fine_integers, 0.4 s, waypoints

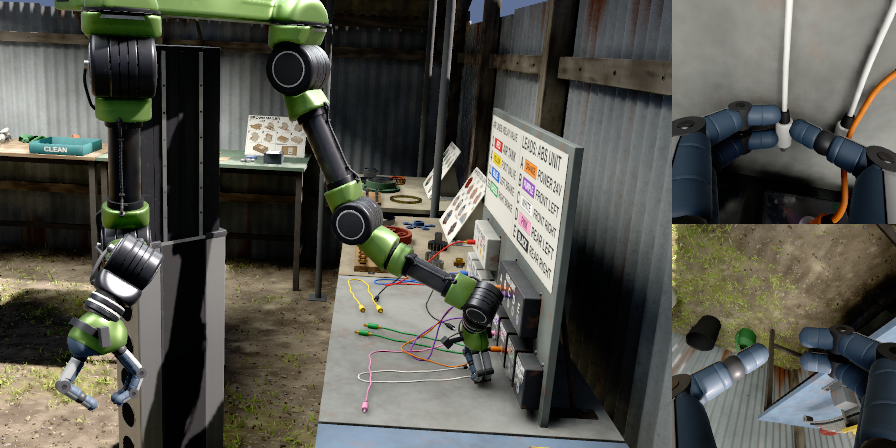R 370 -419 192, 26 -5 -96, 18 98 0, 25, tips 0 -21 130, 12 20 131, -12 20 131. L 471 488 1, 9 14 -99, -84 55 0, 7, tips 0 13 129, 12 -11 130, -12 -11 130. Base. Camera 1354 -896 766, -69 68 -24, 70 72 5
36981,-41875,19167,2541,28628,-352,2463,0,-2133,12991,1151,2035,13114,-1152,2045,13111,47073,48774,121,-14272,26316,1210,681,0,1289,12896,1152,-1078,13017,-1152,-1128,13033,0,0,0

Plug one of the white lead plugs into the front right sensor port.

36978,-41851,19190,2541,28628,-353,2442,0,-2116,12986,1152,2051,13048,-1152,2079,13069,47076,48733,1348,-13982,25677,1036,0,0,-592,11566,1152,306,12161,-1151,451,12103,5,4,-1
